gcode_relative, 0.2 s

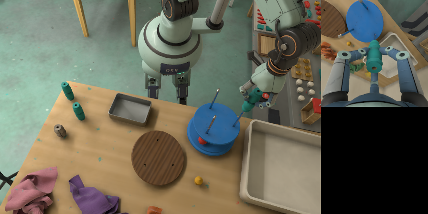R 445 170 332, -2 -1 -100, 14 99 -2, 26, tips 0 -21 146, 18 10 146, -18 10 146. Base. Camera 828 -226 962, -51 12 -85, 13 99 6

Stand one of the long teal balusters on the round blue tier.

G91 G1 X0.0 Y0.0 Z-10.1 A0.0 B0.0 C0.0 S11.6
